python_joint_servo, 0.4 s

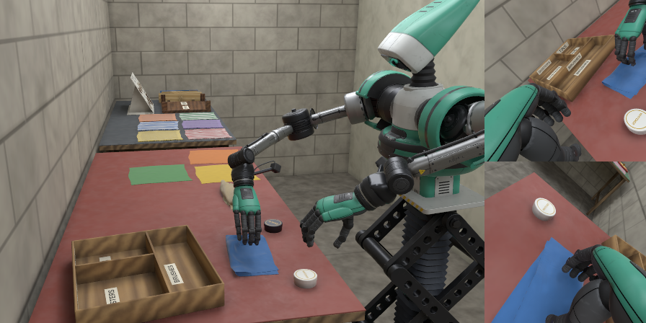R joints 74 27 -83 76 101 -57 -52, 511 0 60, 0 0 -100, -1 100 0, 65, tips 15 7 124, 21 87 125, 4 87 125, -13 88 122, -28 90 109. L joints 29 114 -44 129 112 -16 -6, 408 314 185, 11 -21 -97, -93 34 -17, 42, tips 15 -19 124, 21 -75 125, 4 -75 125, -12 -76 122, -28 -78 109. Torso joints 279. Base. Camera 741 1238 641, -15 -95 -28, -99 16 0
right.servo_j([1.293, 0.477, -1.448, 1.332, 1.755, -0.993, -0.899])
right.gripper.move(0.065)
right.move_thumb(0.015, 0.007, 0.124)
right.move_index(0.021, 0.087, 0.125)
right.move_middle(0.004, 0.087, 0.125)
right.move_ring(-0.013, 0.088, 0.122)
right.move_little(-0.028, 0.090, 0.109)
left.servo_j([0.514, 1.984, -0.765, 2.257, 1.955, -0.285, -0.112])
left.gripper.move(0.042)
left.move_thumb(0.015, -0.019, 0.124)
left.move_index(0.021, -0.075, 0.125)
left.move_middle(0.004, -0.075, 0.125)
left.move_ring(-0.012, -0.076, 0.122)
left.move_little(-0.028, -0.078, 0.109)
torso.move(0.279)
base.move(0.000, 0.000, 0.000)

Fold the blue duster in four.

right.servo_j([1.274, 0.465, -1.440, 1.321, 1.756, -0.969, -0.913])
right.move_little(-0.027, 0.090, 0.109)
left.servo_j([0.515, 1.984, -0.766, 2.256, 1.956, -0.285, -0.113])
left.move_thumb(0.015, -0.018, 0.124)
left.move_index(0.021, -0.076, 0.125)
